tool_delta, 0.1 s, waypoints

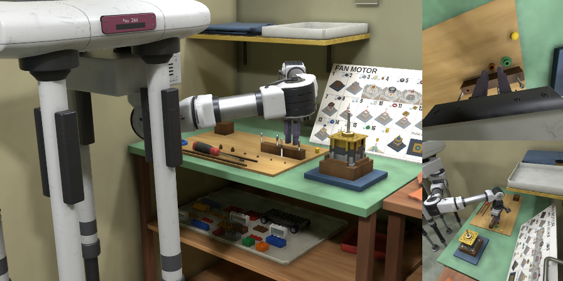R 251 476 1687, 0 100 -1, 68 -1 -73, 21. Base. Camera 1309, -1 27 96, 100 2 0

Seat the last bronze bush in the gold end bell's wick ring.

R502499516 B500501500
